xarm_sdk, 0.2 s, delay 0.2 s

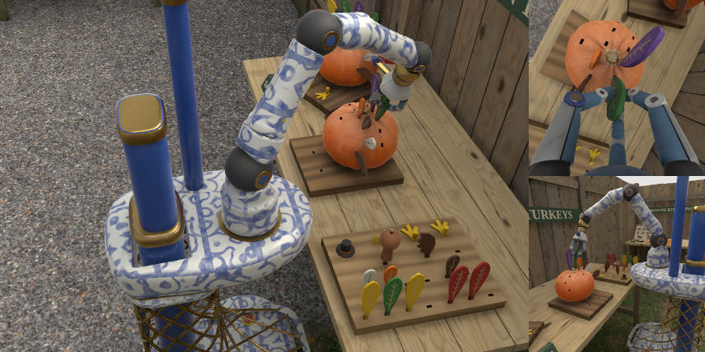R 513 271 279, 0 47 -88, 100 0 0, 5, tips 0 -13 146, 7 7 144, -7 7 144. Base. Camera -123 -958 1230, 16 72 -68, 98 -22 0
arm.set_servo_cartesian([512.9, 271.2, 278.9, -179.8, -27.7, 90.0])
arm.set_gripper_position(31)
arm.move_thumb(0.0, -12.9, 145.5)
arm.move_index(6.7, 6.5, 144.3)
arm.move_middle(-6.8, 6.6, 143.8)
base.move(0.0, 0.0, 0.0)

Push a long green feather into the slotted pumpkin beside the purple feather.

arm.set_servo_cartesian([512.3, 266.7, 290.7, -179.8, -27.7, 90.0])
arm.set_gripper_position(165)
arm.move_thumb(0.0, -26.8, 145.7)
arm.move_index(20.0, 12.7, 145.4)
arm.move_middle(-19.5, 12.3, 145.4)
base.move(-0.2, 0.1, 0.0)
